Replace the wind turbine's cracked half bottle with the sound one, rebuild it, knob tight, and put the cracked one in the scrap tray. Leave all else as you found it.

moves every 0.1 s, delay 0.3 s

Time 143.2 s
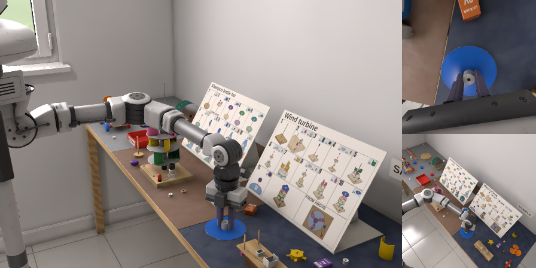C521 R514676513499600500587501450028e446604571

hold
R500492500
R500483501
R499472503
R496466506499500500504
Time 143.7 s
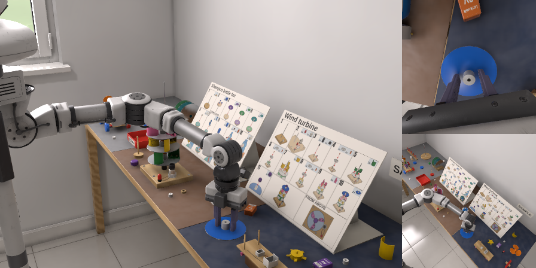C521 R514676513499600500587501450040e446604571

R491460517
R485459529500501500507
R481460536
R480463538500501500504
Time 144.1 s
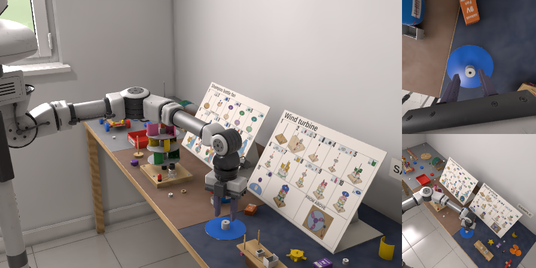C521 R514666514500600500587500450040e445599573

R479466540500501500500
R478467541500502501503e471486530
R477468542500502501500
R478469542500502500504
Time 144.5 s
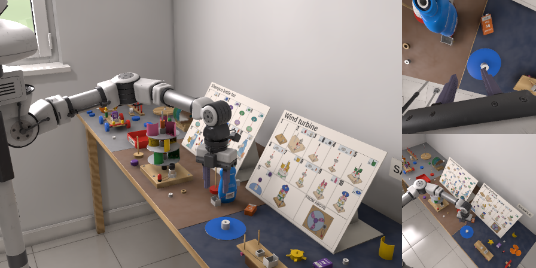C521 R507650528500600500586500449051e436590586

R478470543
R477471543500502501504
R477471544
R477472543500502500504
